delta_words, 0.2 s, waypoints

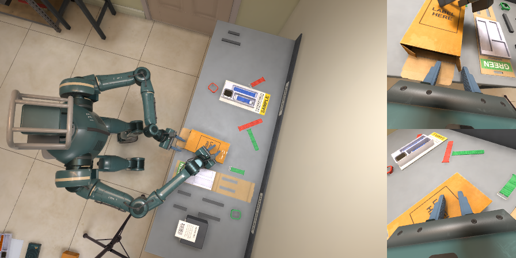R 124 1187 105, 62 62 49, 62 0 -79, 31. L -70 1224 132, 71 64 -29, -37 -1 -93, 50. Base. Camera 1243, 0 98 18, 100 0 0

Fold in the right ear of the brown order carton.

R down 17 near 2 tipnear 1 tipleft 2 L right 11 down 2 away 16 tipaway 0
